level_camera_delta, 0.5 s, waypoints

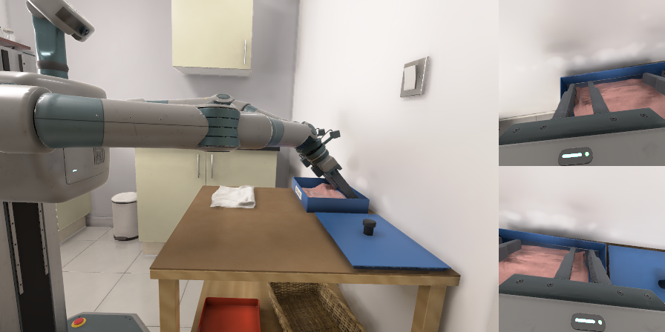R 343 237 805, 67 74 0, -1 0 -100, 32. L 344 237 980, 67 74 -1, -1 0 -100, 32. Base. Camera 278, 1 18 98, 100 -4 0

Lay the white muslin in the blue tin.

R425450494500500501500 L425450503499499501500 B500500500
